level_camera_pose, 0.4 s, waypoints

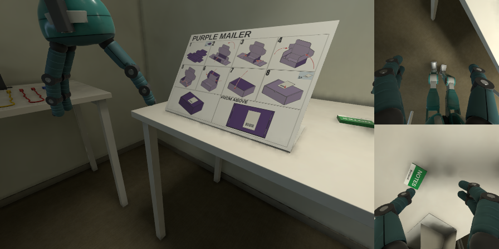R 527 87 387, 1 100 0, 1 0 -100, 86, tips 0 -52 145, 12 51 147, -12 51 147. L -139 73 262, 7 99 10, 99 -8 7, 126, tips 0 75 146, 12 -74 147, -12 -74 147. Base. Head 0 24. Camera 198, 0 41 91, 100 0 0
R632522347501600500501500400086t500500500i500500500m500500500 L465518315507599510599492507126t500500500i500500500m500500500 B500500500 E500500

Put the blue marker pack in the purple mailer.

R632522347501600500501500400087t500501500 L465518316507599510599492507126 B591459562
